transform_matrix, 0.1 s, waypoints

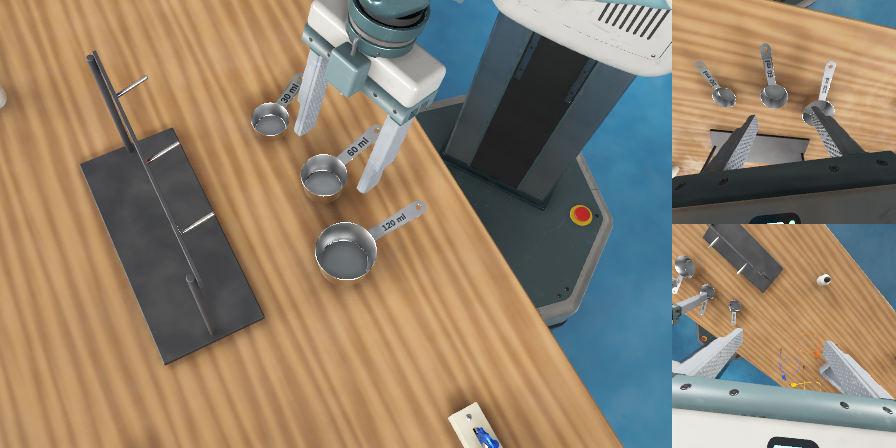R 367 -478 1215, 0 0 -100, 0 -100 0, 128. L 398 -171 964, 24 -7 -97, 28 96 0, 84. Camera 742 -23 1639, -36 -15 -92, -48 88 5
right matrix: 1.000 0.000 -0.002 0.367 0.000 -1.000 0.002 -0.478 -0.002 -0.002 -1.000 1.215; gripper: 0.128
left matrix: -0.930 0.279 0.241 0.398 0.271 0.960 -0.067 -0.171 -0.250 0.003 -0.968 0.964; gripper: 0.084

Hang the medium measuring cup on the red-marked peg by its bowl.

right matrix: 1.000 0.000 -0.001 0.367 0.000 -1.000 0.001 -0.478 -0.001 -0.001 -1.000 1.215
left matrix: -0.924 0.289 0.249 0.384 0.280 0.957 -0.074 -0.185 -0.260 0.001 -0.966 0.923
